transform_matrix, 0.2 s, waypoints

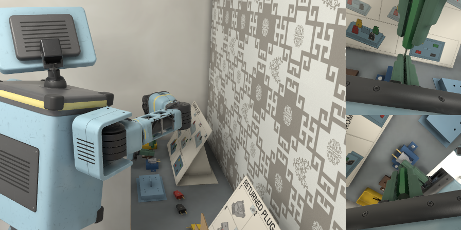R 523 -33 131, 0 -1 -100, -100 -4 0, 18. L 520 -30 74, 63 -75 -21, -77 -64 0, 3. Base. Camera -632 -897 812, 79 51 -35, 55 -84 1
right matrix: 0.041 -0.999 0.000 0.523 -0.999 -0.041 -0.012 -0.033 0.012 0.000 -1.000 0.131; gripper: 0.018
left matrix: 0.131 -0.766 0.629 0.520 -0.159 -0.643 -0.749 -0.030 0.979 -0.002 -0.206 0.074; gripper: 0.003
base: 0.000 0.000 0.000

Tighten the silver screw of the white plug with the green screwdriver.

right matrix: -0.434 -0.901 -0.006 0.524 -0.901 0.434 -0.006 -0.033 0.008 0.002 -1.000 0.128; gripper: 0.000
left matrix: 0.128 -0.766 0.630 0.520 -0.160 -0.642 -0.750 -0.029 0.979 -0.004 -0.205 0.075; gripper: 0.004
